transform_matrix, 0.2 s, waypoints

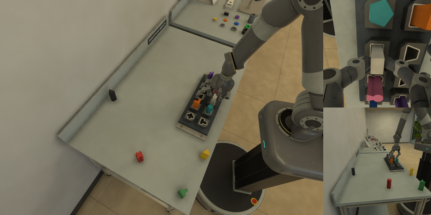R 318 -230 101, 1 -1 -100, 96 -29 1, 16, tips 0 -21 175, 30 94 176, 0 19 177, -30 95 176. Base. Camera 537 410 927, 7 -52 -85, -98 -19 3
matrix: 0.288 0.958 0.008 0.318 0.958 -0.288 -0.010 -0.230 -0.007 0.010 -1.000 0.101; gripper: 0.016; thumb: 0.000 -0.021 0.175; index: 0.030 0.094 0.176; middle: 0.000 0.019 0.177; ring: -0.030 0.095 0.176
base: 0.000 0.000 0.000

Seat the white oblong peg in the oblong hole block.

matrix: 0.288 0.958 0.007 0.317 0.958 -0.288 -0.010 -0.230 -0.008 0.010 -1.000 0.102; gripper: 0.003; thumb: 0.000 -0.022 0.175; middle: 0.000 0.020 0.177; ring: -0.030 0.094 0.176
